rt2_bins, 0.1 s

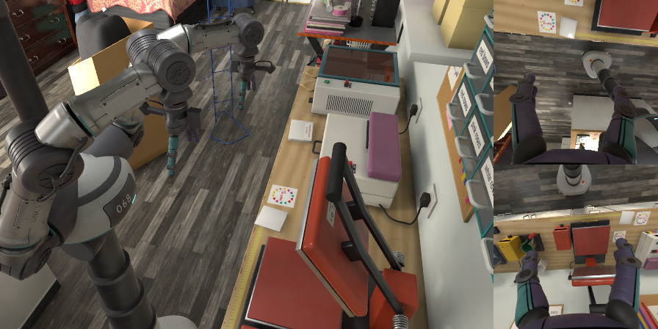R 276 2 1394, 0 0 -100, 0 100 0, 83, tips 0 -50 96, 8 49 97, -8 49 97. L 304 333 1322, 0 0 -100, 0 -100 0, 83, tips 0 50 96, 8 -49 97, -8 -49 97. Camera 515 -453 1817, -19 72 -67, 97 26 0

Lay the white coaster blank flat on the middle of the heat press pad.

0 129 128 121 128 128 128 0 128 128 128 128 128 128 128 128 128 128 128 120 128 128 128 0 128 128 128 128 128 128 128 128 128
